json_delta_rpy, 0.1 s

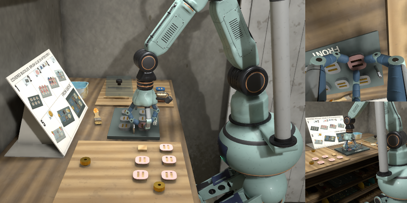R 359 90 29, 0 0 -100, 73 69 0, 40, tips 0 -28 133, 24 15 133, -24 15 133. Base. Camera 361 1170 539, -3 -93 -36, -100 2 3

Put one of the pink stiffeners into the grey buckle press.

{"arm": {"position": {"x": -0.4, "y": -0.2, "z": -0.8}, "grip": 0.18}}
